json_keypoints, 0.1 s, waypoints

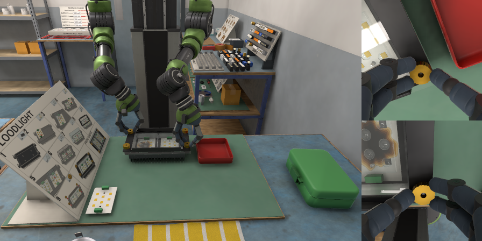R 378 -91 845, 0 -1 -100, 7 -100 1, 15, tips 0 -16 145, 12 16 146, -12 15 146. L 480 132 847, 0 -1 -100, 50 87 -1, 15, tips 0 17 145, 12 -15 146, -12 -15 146. Base. Camera 1183 70 1347, -87 4 -50, 5 100 1
{"right": {"points": [378.0, -89.8, 964.8, 377.0, -73.7, 844.6, 379.5, -108.4, 845.0], "thumb": [0.0, -16.3, 144.6], "index": [11.5, 16.4, 146.2], "middle": [-11.5, 14.9, 146.3]}, "left": {"points": [479.3, 133.6, 966.6, 488.4, 147.4, 846.4, 470.8, 116.7, 846.8], "thumb": [0.0, 17.4, 145.0], "index": [11.5, -14.8, 146.2], "middle": [-11.5, -15.3, 145.8]}, "base": [0.0, 0.0, 0.000]}

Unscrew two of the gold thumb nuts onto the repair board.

{"right": {"points": [378.5, -91.3, 965.4, 370.1, -85.2, 845.4, 385.9, -97.9, 845.4], "thumb": [0.0, -1.5, 138.7], "index": [11.5, 4.8, 142.3], "middle": [-11.5, 3.5, 142.3]}, "left": {"points": [478.6, 132.4, 966.6, 475.4, 141.7, 846.6, 481.5, 122.6, 846.6], "thumb": [0.0, 3.3, 139.5], "index": [11.5, -4.4, 142.2], "middle": [-11.5, -5.3, 142.8]}, "base": [-0.7, -0.3, 0.000]}
